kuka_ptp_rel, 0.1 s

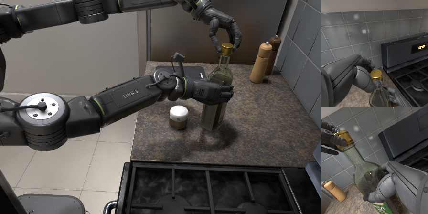R joints 79 -5 -81 39 14 -30 143, 777 109 163, 53 77 -34, 82 -57 1, 55, tips 14 7 105, 19 74 105, 5 74 105, -9 74 102, -22 74 92. L joints 99 16 -80 30 106 -48 16, 774 109 284, 15 -59 -79, -98 2 -20, 26, tips 14 -22 104, 19 -60 105, 3 -59 105, -10 -54 103, -23 -57 92. Torso joints 738. Camera 612 -521 570, -1 78 -62, 100 4 2

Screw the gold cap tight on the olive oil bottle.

R: PTP_REL {A1 0.00, A2 -0.05, A3 0.00, A4 -0.11, A5 0.02, A6 0.06, A7 -0.02}
R: GRIP(39.8)
L: PTP_REL {A1 0.04, A2 0.26, A3 -0.32, A4 0.63, A5 -0.36, A6 0.29, A7 0.84}
L: GRIP(26.9)
L: SET_thumb({thumb_x -0.1, thumb_y 1.0, thumb_z 0.1})
L: SET_index({index_x 0.3, index_y -1.1, index_z 0.1})
L: SET_middle({middle_x -0.5, middle_y -1.0, middle_z 0.0})
L: SET_ring({ring_x 0.0, ring_y -1.0, ring_z 0.0})
L: SET_little({little_x -0.1, little_y -1.1, little_z 0.0})
